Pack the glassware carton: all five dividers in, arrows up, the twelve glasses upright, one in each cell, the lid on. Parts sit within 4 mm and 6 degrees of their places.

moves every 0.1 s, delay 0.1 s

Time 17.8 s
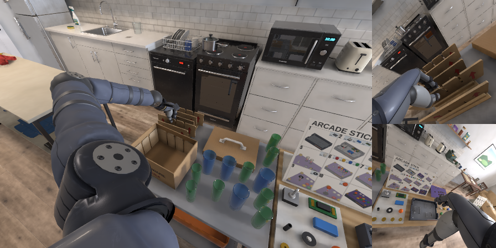C543 R613551242500600500581500559096t515488623i521606624m504606625r487607622l472604602e613538156 L480642416500600500455500411000t515461625i524446626m506446626r491460563l479461557e423554342 E554542

L500447499r499500497l500500498
L500446499e487493489
L498450490500499500500e484493485
L496456477500498500500i499504498r500499499l500499499
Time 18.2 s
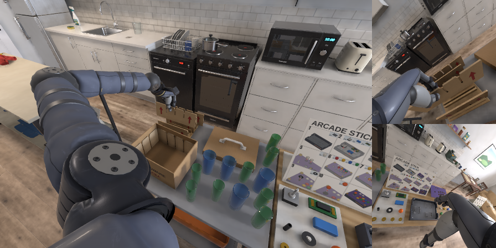C543 R613551242500600500581500559096t515488623i521606624m504606625r487607622l472604602e613538157 L480620416500600500455500410000t515461625i524446626m506446626r490460559l479461554e417550337 E554542

L493471462500498500500
L491487452499497500500
L490497446499497500500r500499499l500499499
L490500446499497500500
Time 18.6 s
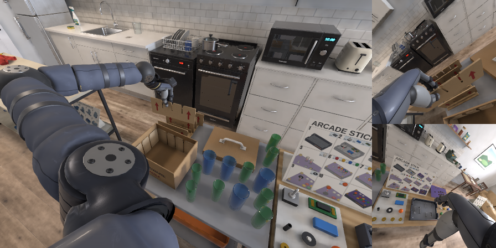C543 R613551242500600500581500559096t515488623i521606624m504606625r487607622l472604602e613538157 L477607401500600501459501409000t515461625i524446625m506446626r490459559l478460553e407544327 E554542

L490501448499497500500e481489466
L491502450499497500500e483492467
L493508461499498500500e489495476
L496515477
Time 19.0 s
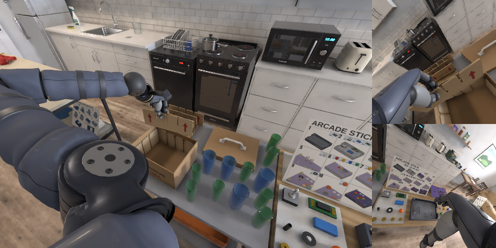C543 R613551242500600500581500559096t515488623i521606624m504606625r487607622l472604602e613538157 L473607379500600501463501407000t515461625i524446625m506446626r490459558l478459552e399538312 E554542

L499515491
L500510498
hold
hold
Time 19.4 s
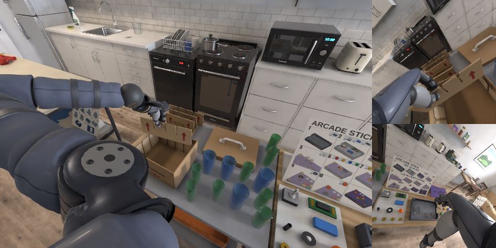C543 R613551242500600500581500559096t515488623i521606624m504606625r487607622l472604602e613538156 L472612372500600500463500407000t515461625i524446625m506446626r490459558l478459552e398538309 E554542

L500500500500499500500
L500500500
hold
hold
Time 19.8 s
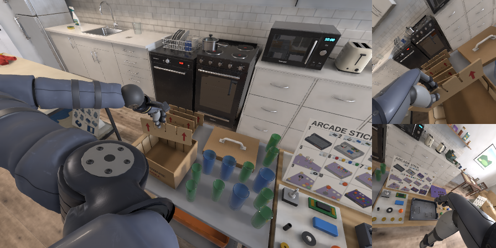C543 R613551242500600500581500559096t515488623i521606624m504606625r487607622l472604602e613538157 L472612372500600500464500407000t515461625i524446625m506446626r490459558l478459552e398538310 E554542

L499502500502501499500
L499506499504503498500
L500509499503504498500
L501511499501503499500
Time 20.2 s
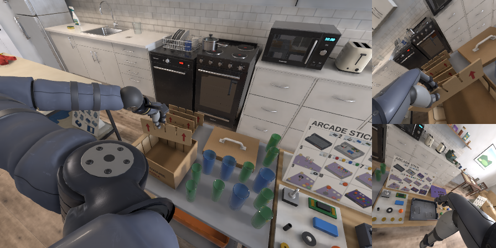C543 R613551242500600500581500559096t515488623i521606624m504606625r487607622l472604602e613538157 L472614372501600503462503407000t515461625i524446625m506446626r490459558l478459552e397539308 E554542

L501511501501504499500
L500510502501507500500
L500508502500509500500
L501507501499509500500
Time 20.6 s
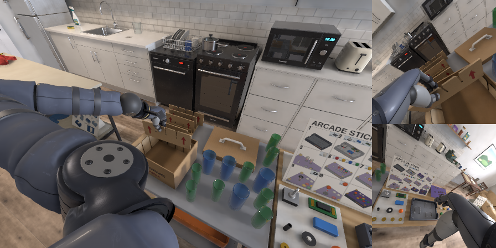C543 R613551242500600500581500559096t515488623i521606624m504606625r487607622l472604602e613538156 L472618373503600504456505410000t515461625i524446625m506446626r490459558l478459552e397539309 E554542

L501505501500507500500
L501504501500504500500
L500503501500502500500
L500501500t500491497r500499499
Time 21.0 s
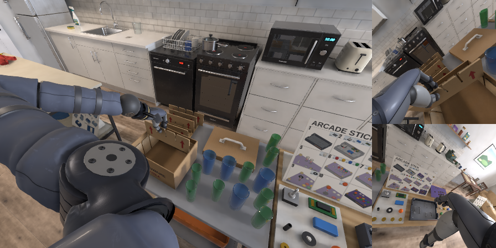C543 R613551242500600500581500559096t515488623i521606624m504606625r487607622l472604602e613538157 L472621373503600503446504416000t515461625i524446625m506446626r490459558l478459552e399537311 E554542

hold
hold
L500501499
L500503499
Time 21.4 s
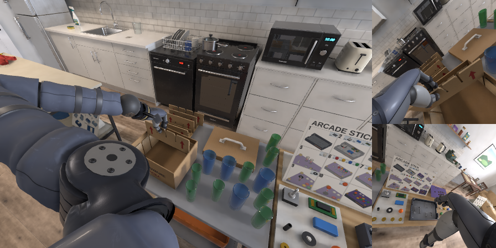C543 R613551242500600500581500559096t515488623i521606624m504606625r487607622l472604602e613538157 L472621373503600503446504416000t515461624i524446625m506446626r490458557l478459552e399537311 E554542

L500505500
L500505500
L500503500500500499500
L500501500
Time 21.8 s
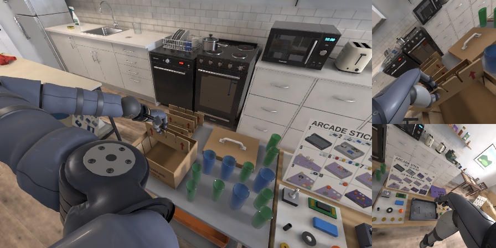C543 R613551242500600500581500559096t515488623i521606624m504606625r487607622l472604602e613538156 L473623373503600503446504416000t515461624i524446625m506446626r490458557l478459552e399538312 E554542

hold
hold
L500504500
L500508500
L500513500
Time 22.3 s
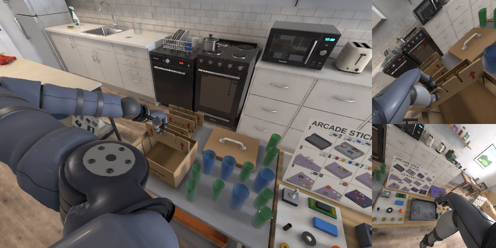C543 R613551242500600500581500559096t515488623i521606624m504606625r487607622l472604602e613538157 L472624373504600503446505416000t515461624i524446625m506446626r490458557l478459552e399539312 E554542

L500517500
L500520500
L500521500
L501522500
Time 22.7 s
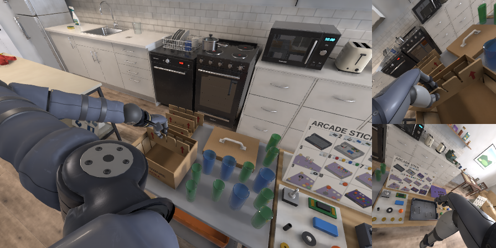C543 R613551242500600500581500559096t515488623i521606624m504606625r487607622l472604602e613538157 L472631373504600503446505416000t515461624i524446625m506446626r490458557l478459552e399543314 E554542

L500522500
L500522500
L499521500
L500518500
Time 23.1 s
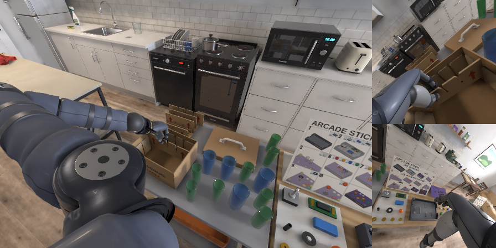C543 R613551242500600500581500559096t515488623i521606624m504606625r487607622l472604602e613538157 L473641373504600503446505416000t515461624i524446625m506446626r490458557l478459552e400549317 E554542

L500514500
L500510499
L500507499
hold
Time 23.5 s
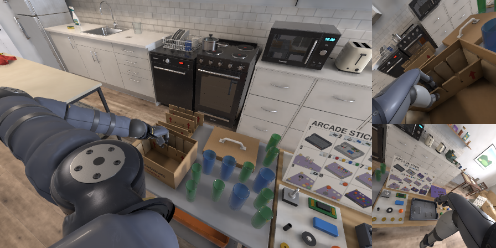C543 R613551242500600500581500559096t515488623i521606624m504606625r487607622l472604602e613538156 L473647373504600503446505416000t515461624i524446625m506446626r490458557l478459552e401553319 E554542

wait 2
Lt500494498m500504498
Lt500498500i500501500m500501500
Lt500501500i500499500m500499500
Lt500502500i500498500m500498500
Lt500503500i500496500m500496500
Lt500504500i500495500m500495500
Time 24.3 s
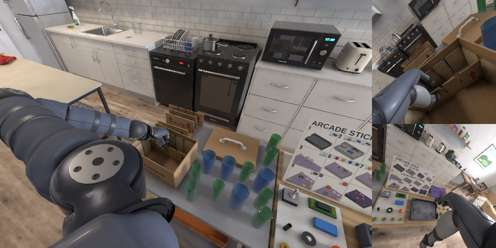C543 R613551242500600500581500559096t515488623i521606624m504606625r487607622l472604602e613538157 L473648373504600503446505416003t515463625i524445626m506445626r490458557l478459552e401553319 E554542

Lt500506500i500493500m500493500r500501504l500500502
Ll500500503
Ll500501503
Lr500502504l500501502
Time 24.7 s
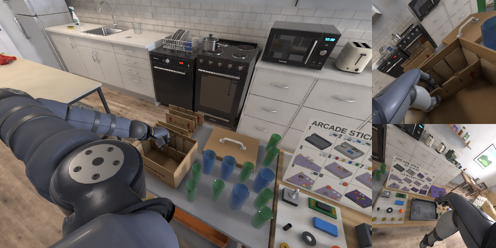C543 R613551242500600500581500559096t515488623i521606624m504606625r487607622l472604602e613538157 L472648373504600503446505416016t515468625i524438626m506438626r490459560l478459554e401553319 E554542

Ll501502504
Lr500501503
L500498500r500500502
L500488500l500500501e498497495
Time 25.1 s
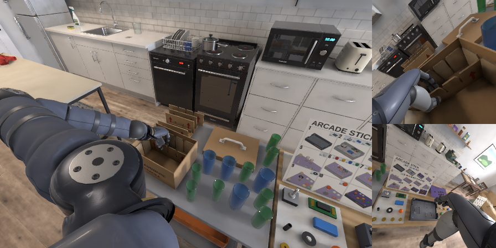C543 R613551242500600500581500559096t515488623i521606624m504606625r487607622l472604602e613538157 L473648373504600503446505416018t515469625i524437626m506437626r490461564l479461558e401553319 E554542

L500476500r500499501l500500501
L500463499
L500454501
L504453510500499501500
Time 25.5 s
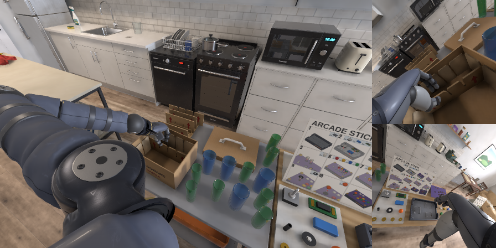C543 R613551242500600500581500559096t515488623i521606624m504606625r487607622l472604602e613538156 L473638373504600503446505416018t515469625i524437626m506437626r490460566l479461559e400548316 E554542

L508460522
L511477537499499500500
L514492548499498500500e518508530
L516499552499497501500e521517534
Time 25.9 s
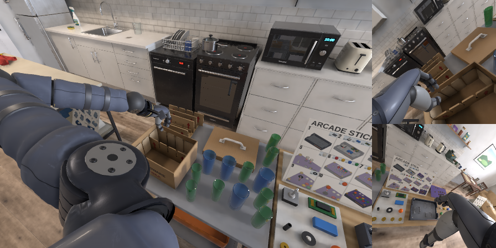C542 R613551242500600500581500559096t515488623i521606624m504606625r487607622l472604602e613538157 L475622383503600503447504415018t515469625i524437626m506437626r490460566l479461559e402539319 E554542

L516500552e523518533
L515500551500498501500e525517531
L515499550500497501500e527520530
L515499551500497501500
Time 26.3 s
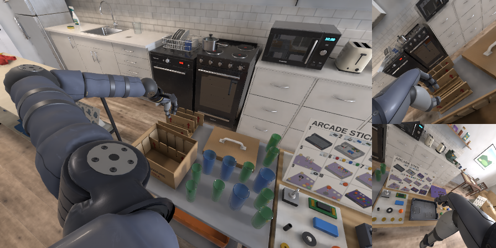C543 R613551242500600500581500559096t515488623i521606624m504606625r487607622l472604602e613538156 L482621405502600501450502413018t515469625i524437626m506437626r490460566l479461559e413546333 E554542

L515500552
L515501552500498501500
L515501551500497501500
L514508545
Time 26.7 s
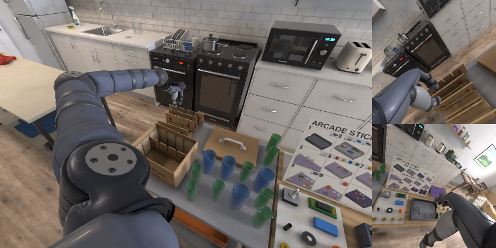C543 R613551242500600500581500559096t515488623i521606624m504606625r487607622l472604602e613538156 L489621427501600500453500412018t515469625i524437626m506437626r490460566l479461559e427556345 E554542

L511516537501498501500
L506521523
L501522510
L498516503
